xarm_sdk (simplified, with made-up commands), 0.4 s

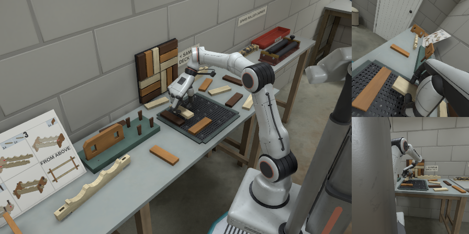R 576 -173 913, -4 3 -100, 33 94 2, 21, tips 24 36 155, 24 92 158, 9 63 90, -14 60 80, -31 60 72. Base. Camera 37 882 1787, 38 -70 -61, -88 -48 -1
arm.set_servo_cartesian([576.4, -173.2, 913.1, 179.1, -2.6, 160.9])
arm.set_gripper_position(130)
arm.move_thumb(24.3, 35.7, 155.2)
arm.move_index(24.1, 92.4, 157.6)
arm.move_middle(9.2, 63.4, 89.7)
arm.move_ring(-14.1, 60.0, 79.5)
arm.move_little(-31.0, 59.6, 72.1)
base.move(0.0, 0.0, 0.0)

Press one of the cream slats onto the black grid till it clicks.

arm.set_servo_cartesian([589.0, -234.8, 901.9, 179.7, -3.6, 164.8])
arm.set_gripper_position(36)
arm.move_thumb(25.2, 48.9, 150.0)
arm.move_index(26.5, 79.9, 151.7)
arm.move_middle(9.3, 62.8, 89.7)
arm.move_ring(-14.6, 59.7, 79.7)
arm.move_little(-30.4, 59.5, 72.1)
